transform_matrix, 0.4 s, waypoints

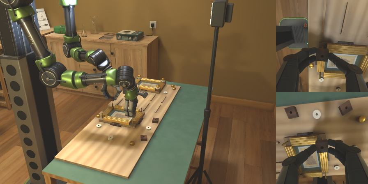R 547 -118 915, 0 0 -100, -10 -99 0, 25, tips 0 -21 145, 12 21 147, -12 21 147. L 385 25 915, 0 0 -100, 99 -11 0, 25, tips 0 22 145, 12 -20 146, -12 -20 146. Camera 888 -1212 1572, -25 87 -43, 96 27 -1
right matrix: 0.995 -0.104 -0.004 0.547 -0.104 -0.995 -0.002 -0.118 -0.004 0.002 -1.000 0.915; gripper: 0.025; thumb: 0.000 -0.021 0.145; index: 0.012 0.021 0.147; middle: -0.012 0.021 0.147
left matrix: 0.107 0.994 0.003 0.385 0.994 -0.107 0.000 0.025 0.000 0.003 -1.000 0.915; gripper: 0.025; thumb: 0.000 0.022 0.145; index: 0.012 -0.020 0.146; middle: -0.012 -0.020 0.146

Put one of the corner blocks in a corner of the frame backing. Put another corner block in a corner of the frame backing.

right matrix: 0.994 -0.113 0.007 0.550 -0.113 -0.994 -0.003 -0.117 0.008 0.002 -1.000 0.897; gripper: 0.010; thumb: 0.000 -0.011 0.142; index: 0.012 0.011 0.144; middle: -0.012 0.011 0.144
left matrix: 0.081 0.997 0.002 0.386 0.997 -0.081 0.000 0.026 0.000 0.002 -1.000 0.896; gripper: 0.010; thumb: 0.000 0.012 0.142; index: 0.012 -0.011 0.144; middle: -0.012 -0.012 0.144
